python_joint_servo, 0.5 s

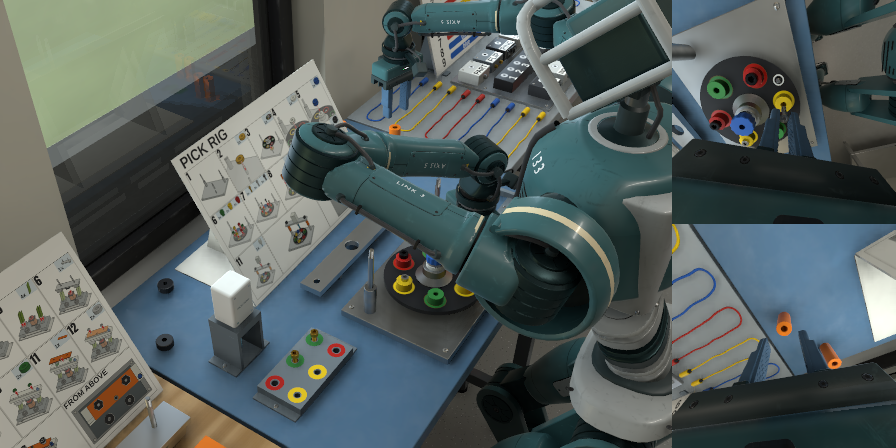R joints 99 42 -110 60 -77 81 -149, 583 -359 909, 0 -1 -100, 26 97 0, 40. L joints 105 9 -105 131 -86 71 0, 226 2 901, 0 1 -100, -87 50 1, 13. Torso joints 355. Base. Camera -138 934 1780, 44 -64 -63, -83 -56 -1
right.servo_j([1.724, 0.730, -1.927, 1.052, -1.349, 1.409, -2.599])
right.gripper.move(0.040)
left.servo_j([1.838, 0.149, -1.832, 2.284, -1.502, 1.242, -0.005])
left.gripper.move(0.013)
torso.move(0.355)
base.move(0.000, 0.000, 0.000)

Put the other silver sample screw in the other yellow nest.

left.servo_j([1.830, 0.141, -1.843, 2.279, -1.516, 1.236, 0.003])
left.gripper.move(0.000)
